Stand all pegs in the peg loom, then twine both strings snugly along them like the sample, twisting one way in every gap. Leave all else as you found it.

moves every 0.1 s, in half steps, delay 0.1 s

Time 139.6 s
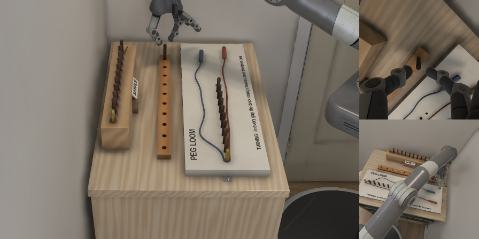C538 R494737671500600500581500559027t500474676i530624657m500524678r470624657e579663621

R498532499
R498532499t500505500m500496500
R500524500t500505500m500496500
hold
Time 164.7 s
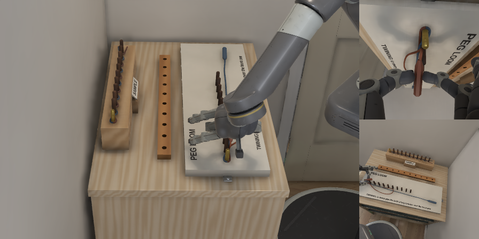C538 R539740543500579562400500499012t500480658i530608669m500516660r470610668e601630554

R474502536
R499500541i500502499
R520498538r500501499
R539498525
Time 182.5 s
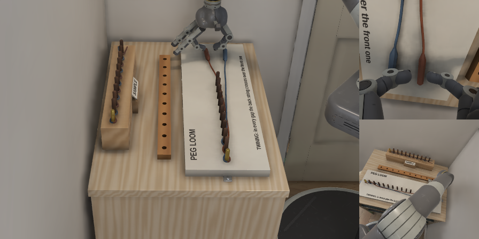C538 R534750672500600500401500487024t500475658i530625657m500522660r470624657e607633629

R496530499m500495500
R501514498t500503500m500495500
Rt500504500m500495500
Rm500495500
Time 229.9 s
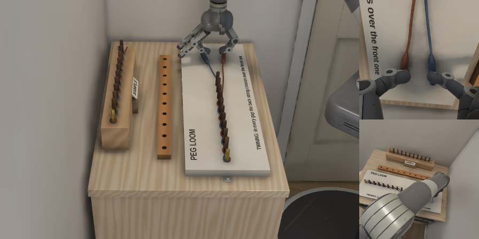C538 R537749666500600500401500488029t500472658i530624657m500525660r470623659e608627620

R476498498500480500500
R493498499500492500500r500504496
R500500500
hold
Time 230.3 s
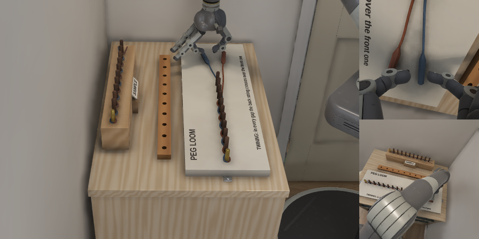C538 R533748666501600500403500475029t500472658i530625657m500525660r470621660e605630621

R498504499t500505500m500495500r500503497
R491524498r500503497
R485544495t500505500m500495500
R489544498t500504500m500495500
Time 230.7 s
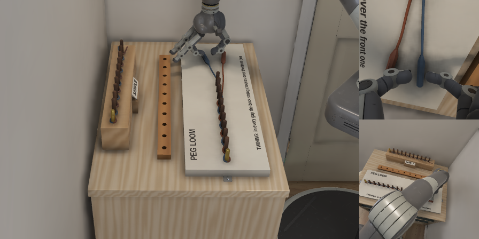C538 R531752666500600500403500475022t500476658i530625657m500521660r470621661e604631622

R497530500m500495500
R500512500t500503500m500495500
R501504498t500504499m500494499
Rt500501500m500498500
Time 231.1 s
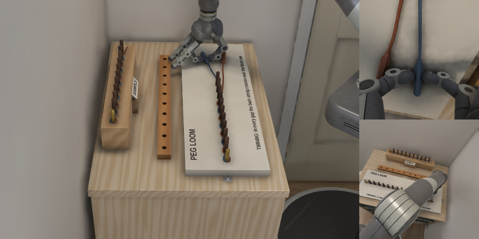C538 R530757666500600500403500475014t500479658i530625657m500516660r470620661e601634623

Rt500501498i500498502m500497498r500503497
Ri500493506r500499500
Rt500502499m500496498r500498502
R500494500i500493506r500498501
R501486498i500493505r500499500
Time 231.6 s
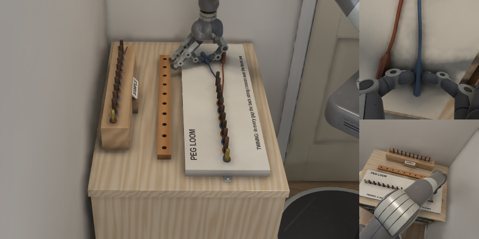C538 R530757665500600500403500475013t500479657i530620661m500515660r470616664e601634623

R505472488502500501500
R512460474504502501500
R531450458516512503500i500496503r500504497
R551450446527522505500i500495503
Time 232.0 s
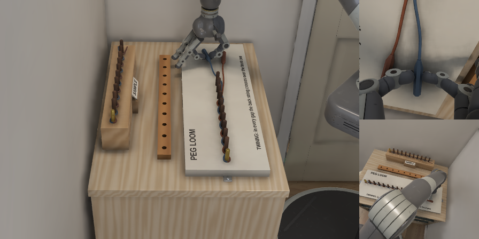C538 R532752663500600501403500476012t500479658i530613666m500515660r470610669e604630620

R559452437533524505500
R558456439534524503500
R552464434536520501500
R544472421536512501500e549468434
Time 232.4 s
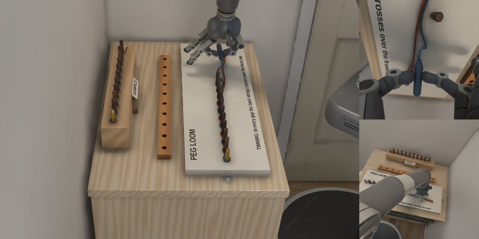C538 R545740649498596527400499495012t500479658i530608669m500515660r470612668e619613595

R539478412535506499500e540478447
R534482405537504497500
R526486396538502498500
R503498398530500499500
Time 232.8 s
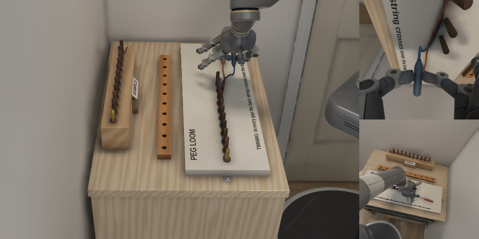C538 R552736633499587549400499499012t500479658i530608669m500515660r470612668e626610586

R479514411517500499500
R468522433508500497500
R468520451
R481510473
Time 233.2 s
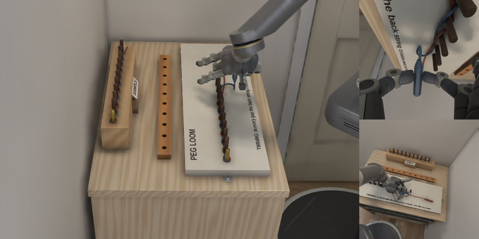C538 R550737614499579562400500499012t500479658i530608669m500515660r470612668e620613577

R495504490
hold
R500500500
hold
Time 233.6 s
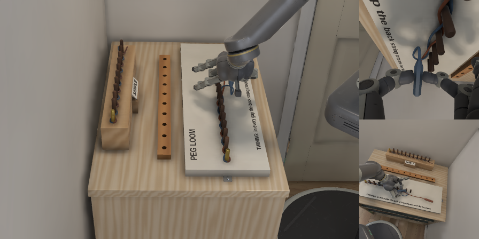C538 R547739610500579562400501499012t500479658i530608669m500515660r470612668e617614576

hold
R479500500
R457502500i500501500
R446504501i500502499m500497499r500504497
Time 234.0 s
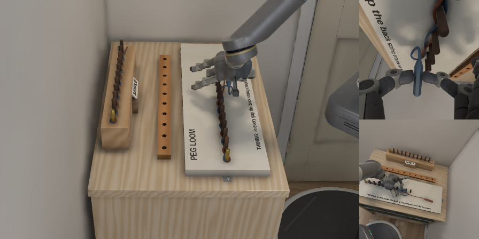C538 R544739610500579562400500499012t500479658i530608669m500515660r470612668e615615576

R446504504
R458502519i500502499r500505496
R473502535i500502499
R498500543500500503500i500502499
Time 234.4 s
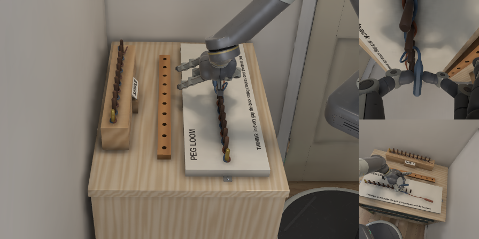C538 R533740614500579562400501499012t500479658i530611668m500515660r470614666e607620576

R519500540i500501499
R539498523
R552498510
R552498513
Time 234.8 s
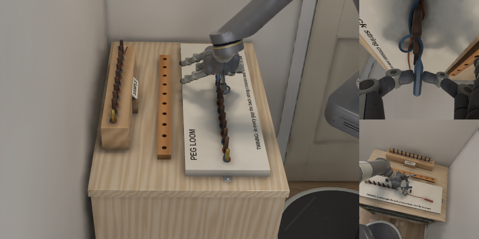C538 R539740619499579562400500499012t500479658i530612667m500515660r470614666e610618578

R543498526
R529496549498500499500
R519496564493500499500
R513500571480500499500
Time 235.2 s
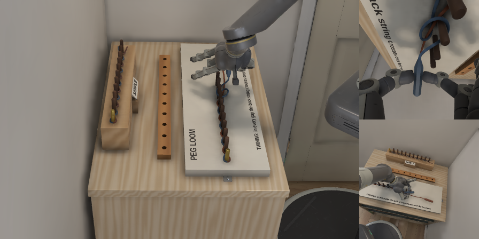C538 R548739629499580560400500499012t500479658i530612667m500515660r470614666e618614582

R510506569466502500500
R514510567457510500500
R519516567455518501500e503504558
R528524566454528505500e496508557
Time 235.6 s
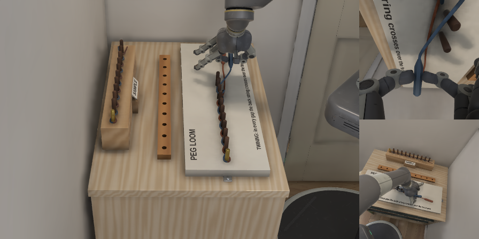C538 R550741642502592539400501504012t500479658i530612667m500515660r470614666e620613591

R542534562453542509500
R548538557460548510500
R544542550468540510500
R529542540478526507500
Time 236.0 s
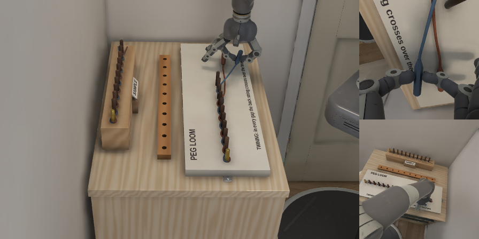C538 R560750655502600505407500536012t500479658i530612667m500515660r470614666e619616608

R517540533489512504500
R499530526499500502500
R478516523502488501500
R463508521500480500500
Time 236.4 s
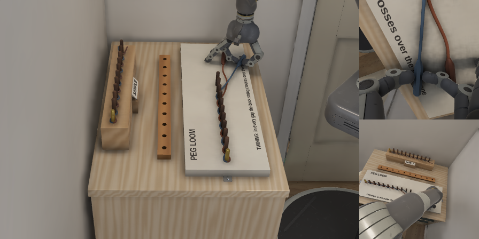C538 R560756661499600501407499537012t500479658i530613666m500515660r470614666e616620615

R452506522498474499500
R444506516500470497500
R440504512500466497500
R450504510500470497500
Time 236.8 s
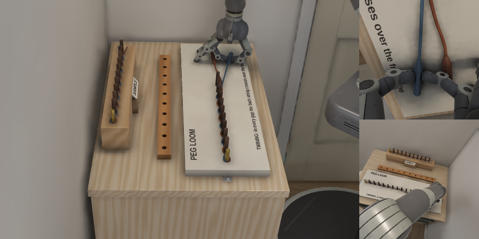C538 R548756665498600500401498516012t500479658i530613666m500515660r470614666e611625620

R474504512500482497500
R494504510
R499504507
hold
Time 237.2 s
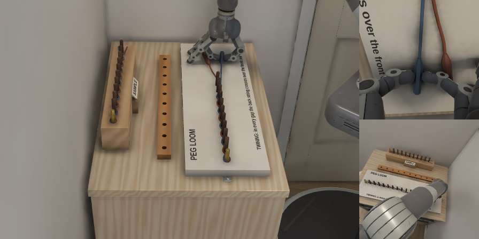C538 R545757667498600500400498508012t500479658i530613666m500515660r470614666e610627622

hold
R501502498t500501500i500499500m500498499
Ri500499500m500499500r500501499
R501502498t500499500i500500501m500501500r500501500
Rt500498500i500499501m500502500
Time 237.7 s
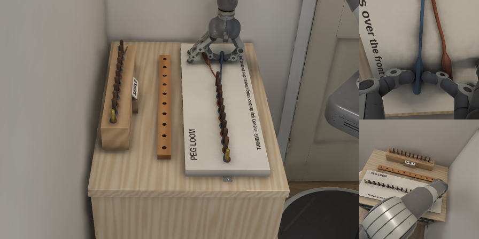C538 R545757667498600500400498508012t500479658i530613666m500515660r470614666e610627622

R501500498t500496500i500499501m500504500
Rt500495500i500495503m500505500r500502498
R500498497t500494500i500505495m500508500r500504497
R497494497t500496500i500510492m500507500r500507495
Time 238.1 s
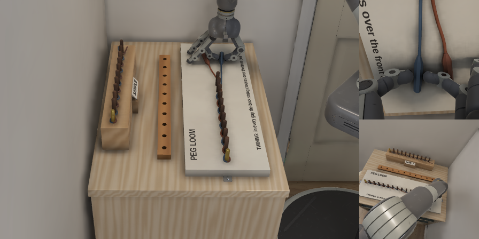C538 R545756667498600500400498508020t500475658i530611668m500519660r470615664e610627622

R490478497501498496500t500498500i500511491r500507495
R477462496500492497500r500505496
R461464493501478498500i500506495r500503497
R450478491500464500500
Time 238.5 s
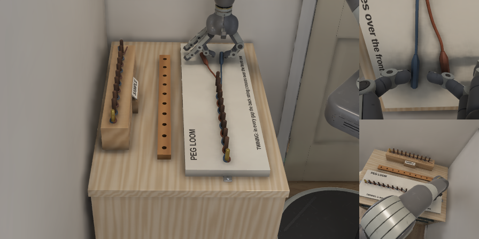C538 R541750667500600500400500504029t500472658i530617664m500525660r470623658e609627620

R450490491500462500500i500505496r500501499
R458496493500468500500i500505496r500504496
R475498495500480500500i500505496
Ri500504496r500504496
